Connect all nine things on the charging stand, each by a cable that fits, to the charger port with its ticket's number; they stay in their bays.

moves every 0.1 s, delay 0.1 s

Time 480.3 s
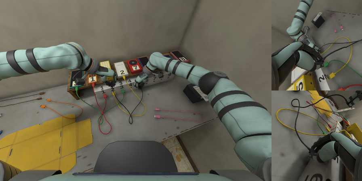C554 R506623346499600499408499460011t515527604i521550606m506551605e574567306 L468589323499600500407499463006t513471604i520453606m505453605e382540281 E500548

R500500504501506500500t503534481i495478489m499483490
R500499505500506500500t503535480
R499499506500504500500m497482490
R499499507501502500500i494479490
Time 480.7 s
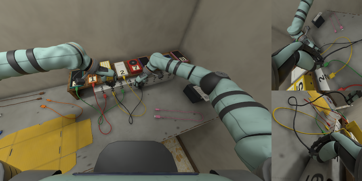C554 R505624347499600500406499466010t515528604i522550606m501551605e575567306 L468589323499600500407499463006t513471604i520453606m505453605e382540281 E500548

R500499508
hold
hold
hold
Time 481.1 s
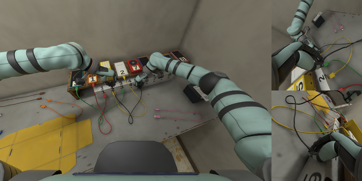C554 R505623348499600500406499467010t517528603i521551606m507551605e574567306 L468589323499600500407499463006t513471604i520453606m505453605e383540281 E500548

R501500504
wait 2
R501499502
R502499500
R502499499
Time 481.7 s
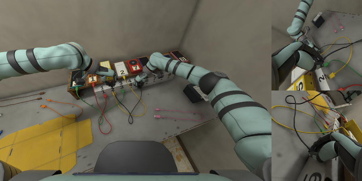C554 R505623348499600500406499467010t517528603i521551606m507551605e574567306 L468589323499600500407499463006t513471604i520453606m505453605e383540281 E500548

R502499499
R502499499
hold
hold
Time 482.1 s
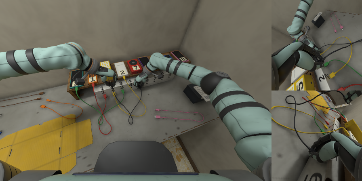C554 R505623347499600500406499467010t516528603i521551606m507551605e576567305 L468589323499600500407500463006t513471604i520453606m505453605e383539280 E500548

Rt501519493i497489496m498490496
Rt501500500i500499500m500499500
Rt500499500i500501500m500501500
Rt500499500i500501500m501501500
Rt500498499i500501499m500501499
Ri500502499m500502499
